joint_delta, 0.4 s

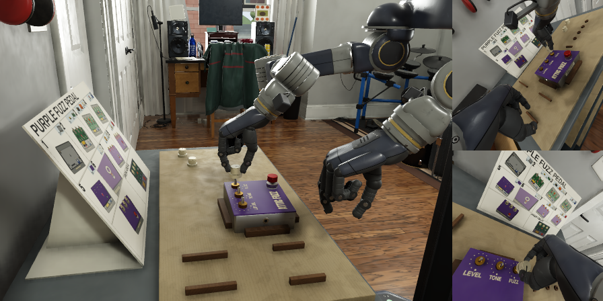R joints 13 78 -85 92 39 -99 91, 523 -22 108, 3 -2 -100, 95 -31 3, 8, tips 15 30 124, 15 61 125, 7 45 63, -10 42 56, -22 42 51. L joints 83 68 -80 128 67 -74 17, 397 226 131, 3 -1 -100, -91 42 -3, 16, tips 15 -25 124, 15 -69 126, 6 -43 74, -10 -40 66, -21 -39 59. Torso joints 480. Base. Camera 669 680 405, -17 -93 -34, -99 17 1

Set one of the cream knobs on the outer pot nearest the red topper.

R498494495496494507501492t501513496i502488496m500500501r500499501l500500500 L500500500500500500499501t500500500i500500500m500500499r500500500l500500500 B500500500
